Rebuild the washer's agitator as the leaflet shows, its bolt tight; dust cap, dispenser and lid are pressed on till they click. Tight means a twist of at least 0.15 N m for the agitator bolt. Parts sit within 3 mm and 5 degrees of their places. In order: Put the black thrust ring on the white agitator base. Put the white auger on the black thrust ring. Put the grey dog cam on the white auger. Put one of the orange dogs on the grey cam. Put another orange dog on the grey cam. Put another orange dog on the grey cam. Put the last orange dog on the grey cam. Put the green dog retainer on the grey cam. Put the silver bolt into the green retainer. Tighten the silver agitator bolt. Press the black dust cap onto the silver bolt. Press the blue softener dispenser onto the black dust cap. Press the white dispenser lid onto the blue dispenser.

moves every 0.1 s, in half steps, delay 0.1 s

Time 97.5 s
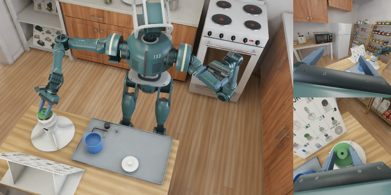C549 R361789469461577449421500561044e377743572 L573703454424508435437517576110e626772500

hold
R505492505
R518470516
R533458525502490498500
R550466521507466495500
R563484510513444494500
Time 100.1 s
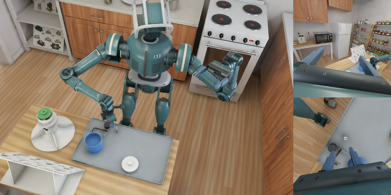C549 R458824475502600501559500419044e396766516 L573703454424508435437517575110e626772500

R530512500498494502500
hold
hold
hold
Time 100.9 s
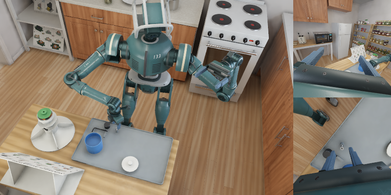C549 R463828475500600500563500422033e399768513 L573703454424508435437517576110e626772500

R498526500
R500526502
R500522502
R500514500
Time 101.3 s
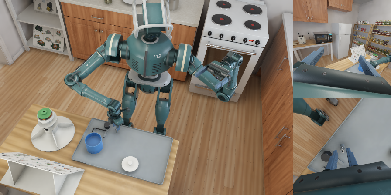C549 R463833475500600500563500422028e399770514 L573703454424508435437517576110e626772500

hold
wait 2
R500500500500500500472
hold
hold
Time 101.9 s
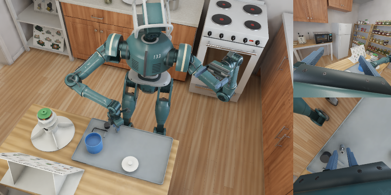C549 R463834475500600500563500422022e399770514 L573703454424508435437517576110e626772500

hold
hold
hold
R500484500
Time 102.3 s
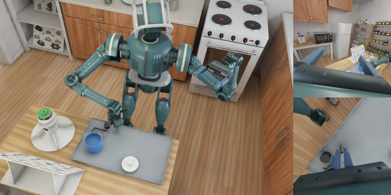C549 R463834475500600500563500422012e399770514 L573703454424508435437517576110e626772500

R500456500
R480432497500498500500
R446424497500494500500
R414424495502492500500
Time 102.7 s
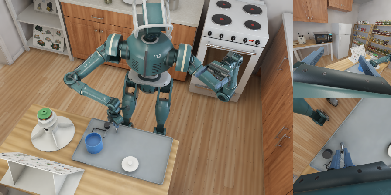C549 R460824475500600500563500423012e395764516 L573703454424508435437517576110e626772500

R398426495502492500500
R394426494500492500500
R392428496500492500500
R390430496500492500500
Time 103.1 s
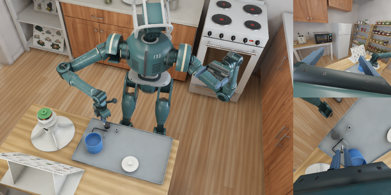C549 R439808474500600500568499427012e385754529 L573703454424508435437517576110e626772500

R388434495502492500500
R388434495502492500500
R388436493500494502500e482468544
R386438493500494502500e487470537
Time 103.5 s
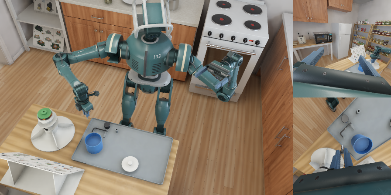C549 R415794473501600500572499431012e380748540 L573703454424508435437517576110e626772500

R384440495500492502500
R384442495500492500500
R382446494500492500500
R382452494500492502500
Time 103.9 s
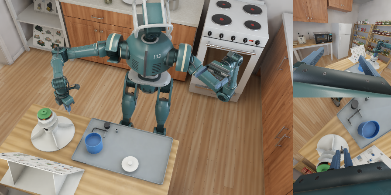C549 R391781472501600500576499435012e378744544 L573703454424508435437517576110e626772500

R382460494500490502500
R394474496500492502500
R414490497
R444504497
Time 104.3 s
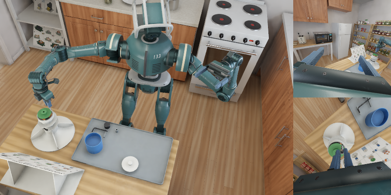C549 R368774471502600500579498439012e379742542 L573703454424508435437517576110e626772500

R474518497
R494520497
hold
hold
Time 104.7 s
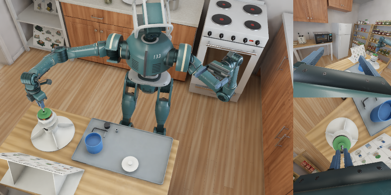C549 R363777471501600500579499439012e379742541 L573703454424508435437517576110e626772500

hold
R500502500
R496506497
R494510497502500502500
R494510497
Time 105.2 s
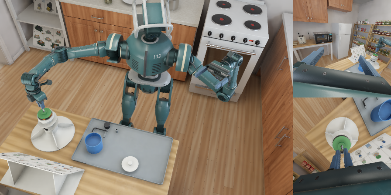C549 R362777471501600500579499439012e379742541 L573703454424508435437517576110e626772500

R498506498
R500506498
R500510500
R500512500
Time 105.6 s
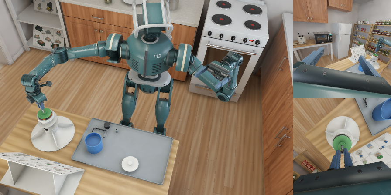C549 R362779470500600501579501439012e379743540 L573703454424508435437517576110e626772500

R500512500
R500512500
R500512500
R500510500
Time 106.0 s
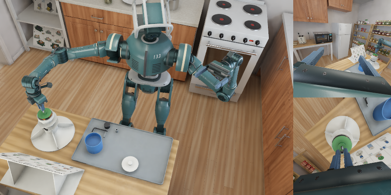C549 R362782470500600501579501439012e379744541 L573703454424508435437517576110e626772500

R500510500
R500516500
R500500500
hold
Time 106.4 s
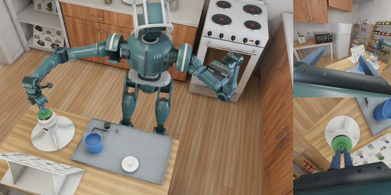C549 R362782470499600500579501439012e379744541 L573703454424507435437517576110e626772500

hold
hold
hold
hold
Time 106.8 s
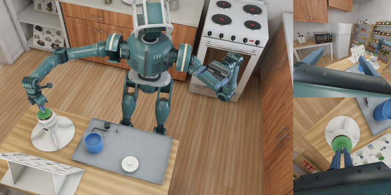C549 R362782470500600501579501439012e379744541 L573703454424508435437517576110e626772500

hold
R500496500498500500500
R500492502
hold
R502498502
R502502502
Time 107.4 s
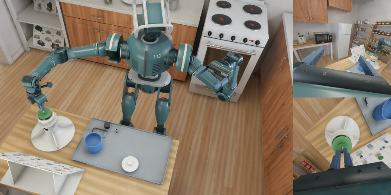C549 R362781470500600500579500439012e379744542 L573703454424508435437517576110e626772500

R500504502
R500508500500500498500
R500510500
R500512500
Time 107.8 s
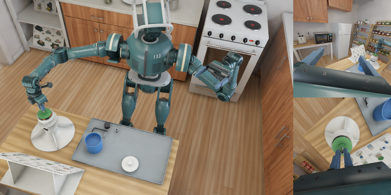C549 R362782471501600500579499439012e379744542 L573703454424508435437517576110e626772500

R500512500
R500512500
R500512500
R500512500
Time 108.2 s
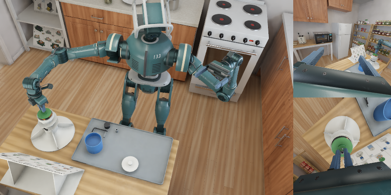C549 R362785471501600500579499439012e379745542 L573703454424508435437517576110e626772500

R500512500
R500512500
R500512500
R500512500
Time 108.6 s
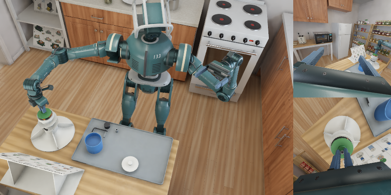C549 R362787471501600500579499439012e379745543 L573703454424508435437517576110e626772500

R500500500
hold
hold
hold
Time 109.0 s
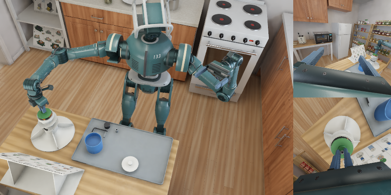C549 R362787471501600500579499439012e379745543 L573703454424508435437517576110e626772500

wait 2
R500500500500548502500
R500500500500598502500
R500500500500622500500
R500500500500624500500
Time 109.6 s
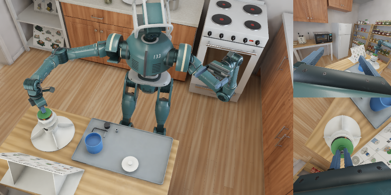C549 R362787471500600500545499411012e379746543 L573703454424508435437517576110e626772500

R500500498500624500500
R500500498500622502500
R500500498500624502500
R500500498500624500500
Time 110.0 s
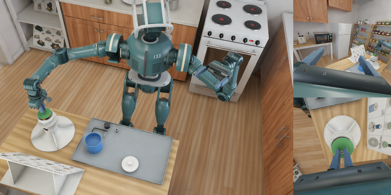C549 R362787471500600500459500409012e379746543 L573703454424508435437517576110e626772500

R500500498500624500500
R500500498500624502500
R501500496500624502500e500498500
R501500496500624502500
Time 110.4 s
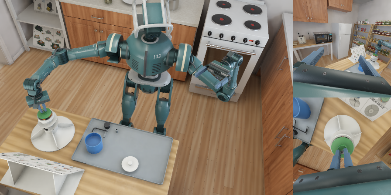C549 R362787471500600500403500475012e379747542 L573703454424508435437517576110e626772500

R499500496498624502500
R498500498498624502500
R498500498500624502500
R500500500500624500500
